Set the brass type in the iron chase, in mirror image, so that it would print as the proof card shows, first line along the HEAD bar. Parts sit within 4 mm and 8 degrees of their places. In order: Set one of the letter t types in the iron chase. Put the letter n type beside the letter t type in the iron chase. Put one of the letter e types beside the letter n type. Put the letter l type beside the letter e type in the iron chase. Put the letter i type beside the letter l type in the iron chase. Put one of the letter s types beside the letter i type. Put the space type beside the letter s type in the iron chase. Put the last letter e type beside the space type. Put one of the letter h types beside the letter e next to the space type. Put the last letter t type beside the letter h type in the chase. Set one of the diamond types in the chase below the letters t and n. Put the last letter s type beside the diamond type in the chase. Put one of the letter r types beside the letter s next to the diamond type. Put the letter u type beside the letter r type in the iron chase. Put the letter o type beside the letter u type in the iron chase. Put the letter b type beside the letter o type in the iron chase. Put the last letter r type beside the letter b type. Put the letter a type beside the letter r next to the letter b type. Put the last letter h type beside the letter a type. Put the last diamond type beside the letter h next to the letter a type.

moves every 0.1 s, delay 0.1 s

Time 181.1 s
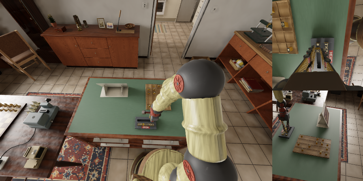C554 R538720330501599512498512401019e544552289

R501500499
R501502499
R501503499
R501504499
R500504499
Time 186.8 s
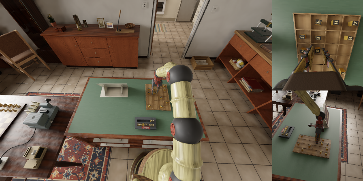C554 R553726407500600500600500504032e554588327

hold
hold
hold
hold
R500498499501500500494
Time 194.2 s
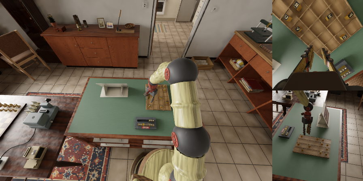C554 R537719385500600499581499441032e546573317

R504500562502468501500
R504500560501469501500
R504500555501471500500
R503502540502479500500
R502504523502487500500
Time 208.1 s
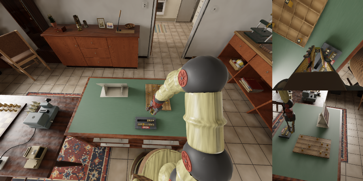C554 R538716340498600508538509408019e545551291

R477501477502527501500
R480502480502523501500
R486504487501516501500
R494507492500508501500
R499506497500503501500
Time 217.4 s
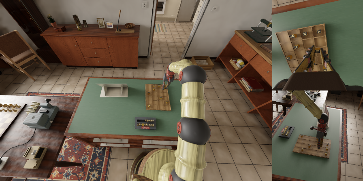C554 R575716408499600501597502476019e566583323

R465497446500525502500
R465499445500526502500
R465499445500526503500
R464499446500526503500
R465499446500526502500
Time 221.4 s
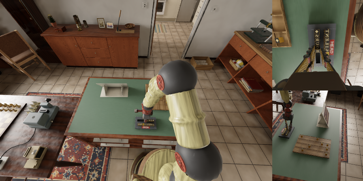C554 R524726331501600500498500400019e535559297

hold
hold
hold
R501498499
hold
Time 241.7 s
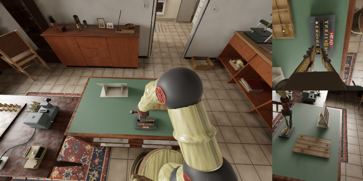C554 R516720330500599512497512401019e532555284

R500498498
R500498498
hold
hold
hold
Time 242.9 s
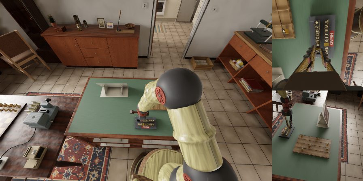C554 R516720330501599512497512401019e532555285

R502504499
R501504499
R501504499501499500500
R500503498
R500502498
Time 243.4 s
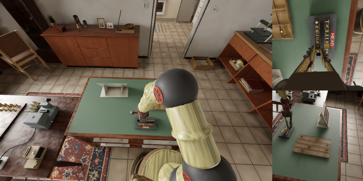C554 R516724330501599512498512401019e531558286

R501502498
R502501498499500501500
R503501499496500500500
R503502501493500500500
R502503502491500500500
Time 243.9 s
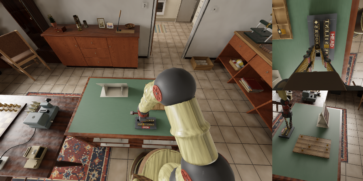C554 R517725331501600509498509400019e530559292

R501501501493500501500
R501499500
R501498499500500500500
hold
hold
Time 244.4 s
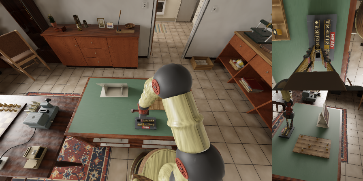C554 R517726331500600500498500400019e531560294

R501499499500500500510
R501499499500500500507
hold
hold
hold
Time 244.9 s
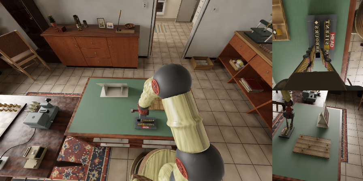C554 R517726331500600500498500400026e531560294

hold
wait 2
R501490500500500500505
R502482502500499500500
R507479512500494500500
R514482524500489500500
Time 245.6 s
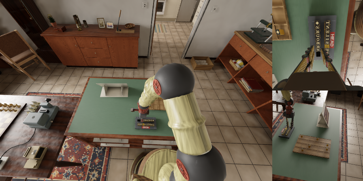C554 R517722332500600500500500400027e533557292

R522488541500482500500
R528495553500477500500
R531500558500474500500
R532500559500473500500
R532499557501473500500
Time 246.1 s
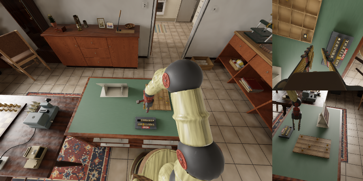C554 R530718358499600499538500407032e543563303

R531499558501473500500
R531499558501473499500
R531500559501474499500
R531500559502474500500
R532500558502473500500
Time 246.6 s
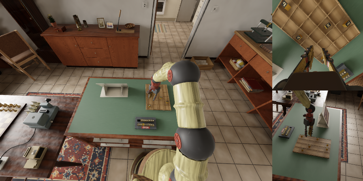C554 R546719390500600499578500437032e552577318

R532499558501473500500
R531499558501474500500
R531500558502474499500
R529501555502475499500
R523502543502480500500
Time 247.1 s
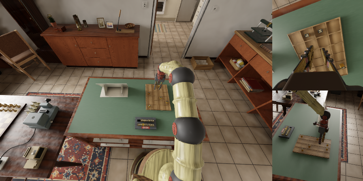C554 R563719422500600499598500482032e560600332

R515503528502487500500
R508502512501494500500
R502500503501498499500
hold
R499499498501500500500
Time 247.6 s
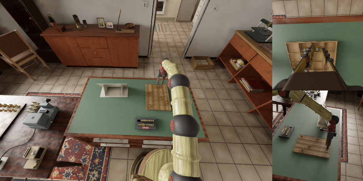C554 R568721432500600499600500499032e562611335

hold
hold
hold
hold
R500497497
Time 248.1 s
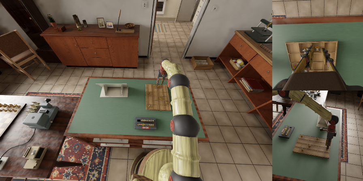C554 R568721433500600500600500499032e562610335

hold
hold
R500498498
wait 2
R501503498
R501509498
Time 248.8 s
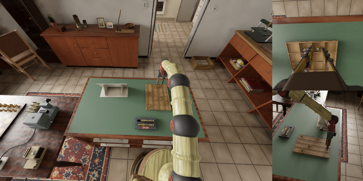C554 R568722432500600500600500499032e562610335

R500511498
R500508498
hold
R501499498
hold
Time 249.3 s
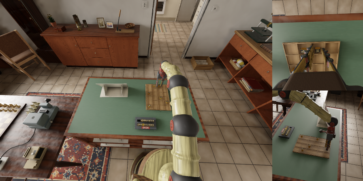C554 R568726432500600500600500499032e562613336

R501498498501500500483
hold
hold
R500498499
hold
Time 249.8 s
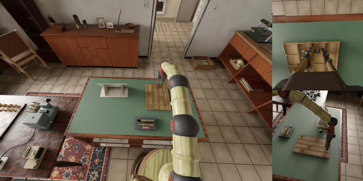C554 R568726432500600500600500499023e562612336

hold
hold
R501498498500500500494
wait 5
R500489498
R500481497
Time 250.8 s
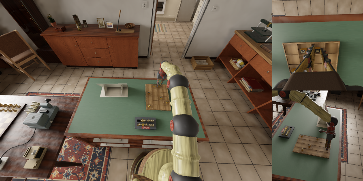C554 R568725432500600500600500499019e562612335

R497473492500503500500
R492473483500507501500
R482479467500514501500
R474489451500520502500
R469496442500524502500
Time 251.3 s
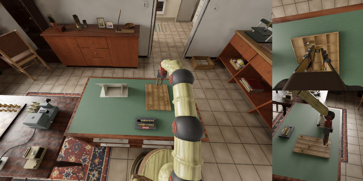C554 R561715419499600502598502479019e558591327

R468497440499526502500
R468499440499526502500
R467499440500526503500
R467499439500526503500
R468499439500526502500
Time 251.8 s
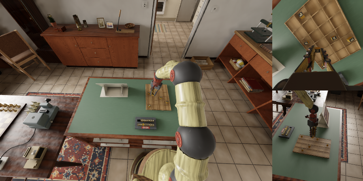C554 R543715387496600505576506436019e550570311

R468499440501526502500
R467499440501527502500
R467498440501527502500
R468499440501526501500
R469499441501525501500
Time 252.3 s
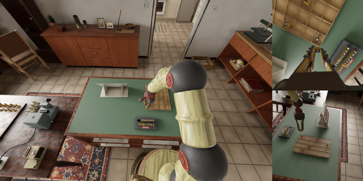C554 R526716355497599510536510407019e540558295

R470499442501525501500
R472500448501523501500
R476502455500520501500
R485505471500513501500
R494507487500506501500
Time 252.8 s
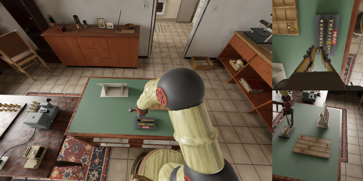C554 R513717331501599513500513401019e531554282

R499506496
R501503499
hold
hold
hold
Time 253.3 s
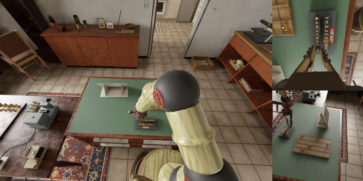C554 R512720330500599512498512401019e530555283

hold
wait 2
R501498500
R501499500
R501499500
hold
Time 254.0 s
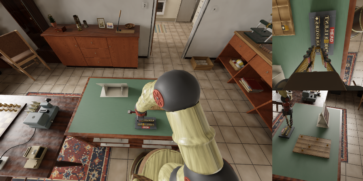C554 R512720330500599512498512401019e530556283

hold
hold
R500499499
R500501499
R501504498
R501504498
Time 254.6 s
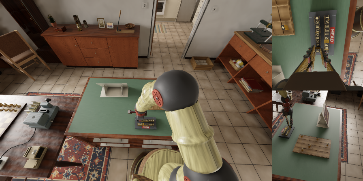C554 R512721330501599512498512401019e530557284

R501504499
R501504499
R501504499
R501502499
R501501498
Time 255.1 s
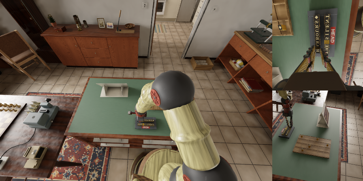C554 R512724330501599512498512401019e529559286

R501501497499500500500
R502502498496500500500
R503503500494501500500
R503503502492500500500
R502502501493500501500
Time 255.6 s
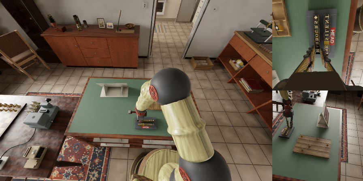C554 R513726331501600504498504400019e529560291

R501500500496500501500
R501498499499500500500
hold
hold
hold
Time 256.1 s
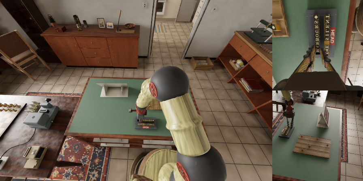C554 R513726331500600500498500400019e529561293

R501499499500500500510
R501499499500500500507
hold
hold
hold
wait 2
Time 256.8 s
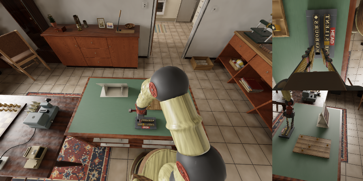C554 R513726331500600500498500400027e529561293

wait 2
R501490499500500500505
R502482501500498500500
R506479507500491500500
R511482513500481500500
R517488524500469500500
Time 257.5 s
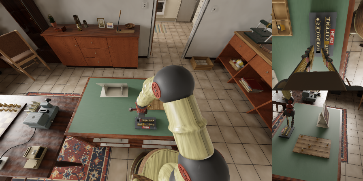C554 R515720333500600500507500400032e533557290

R522496532500459500500
R525500535499454500500
R525500536500453500500
R525499535501452500500
R525500534501452500500
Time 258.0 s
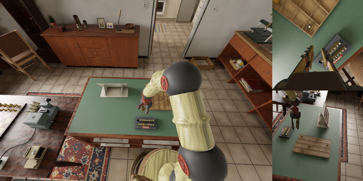C554 R526719351499600499576500435032e540561298

R524500533501454500500
R523501531501458499500
R517503522501470499500
R509505512501483500500
R504504504501492500500
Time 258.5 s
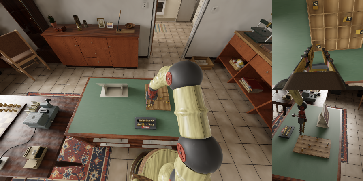C554 R536720367499600499600501500032e545567306

hold
hold
hold
R500499499
hold
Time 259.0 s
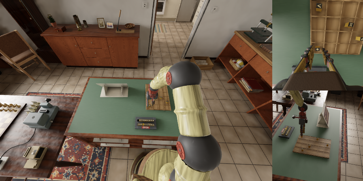C554 R537721368500600500600500505032e545567306

R500499499
hold
hold
R501504498
R501510498
R501511498
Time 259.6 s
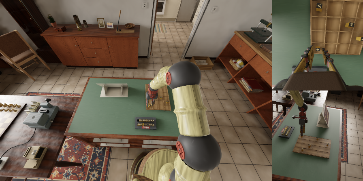C554 R537723368500600500600500505032e545569308

R500507499
R500503499
hold
R501498499500500500500
R501498499500500500483
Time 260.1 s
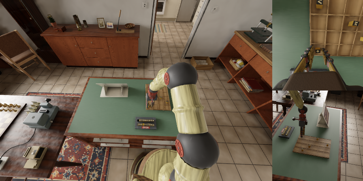C554 R537727367500600500600500505032e545570309

R501498499
hold
hold
hold
hold
hold
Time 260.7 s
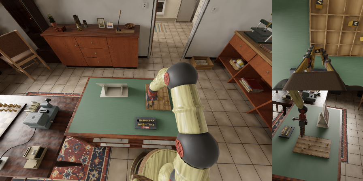C554 R537727367500600500600500505020e545570309

hold
R500498499500500500494
hold
hold
R501498499
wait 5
R501497498
hold
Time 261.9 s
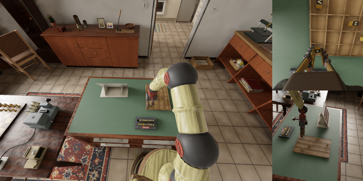C554 R537726367500600500600500505019e545570309

hold
hold
hold
R501490499
R501482499
R499474497500503500500
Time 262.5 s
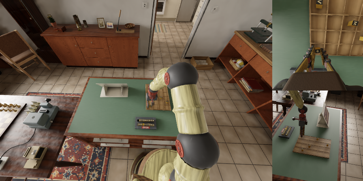C554 R537724367500600500600500505019e545568306

R495473492500508500500
R487479483500520501500
R480489472500533503500
R475496466501541503500
R473498464501544503500
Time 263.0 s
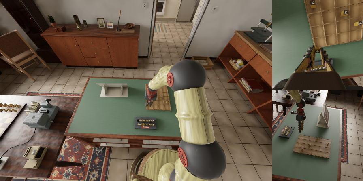C554 R530715359498600501595503468019e542559297

R472500462502546503500
R473500463502546503500
R475499467502542503500
R478499470502537503500
R480500472503534502500
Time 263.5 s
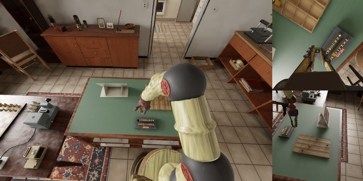C554 R516716341497600508541509409019e534554287

R481502474502532501500
R484504478501527501500
R491506487501516501500
R498506495
R501504498500502500500
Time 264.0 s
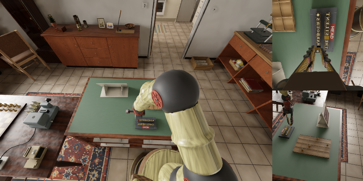C554 R508718331500599512498512401019e529555283

R501501499500501500500
hold
hold
hold
hold
